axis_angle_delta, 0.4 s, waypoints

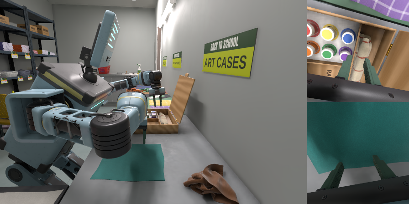R 393 -92 33, 0 6 -100, -100 -9 -1, 71. L 497 319 110, 11 -3 -99, 99 10 11, 29. Base. Camera 495 -791 398, -3 97 -23, 100 3 2

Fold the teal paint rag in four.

right position: 0.3 -3.9 1.6; rotation: 0.53 -0.61 -0.59 0.1; gripper: 2.9
left position: -2.6 -8.8 0.0; rotation: -0.19 0.97 0.11 2.3
base: 0.0 0.0 0.0
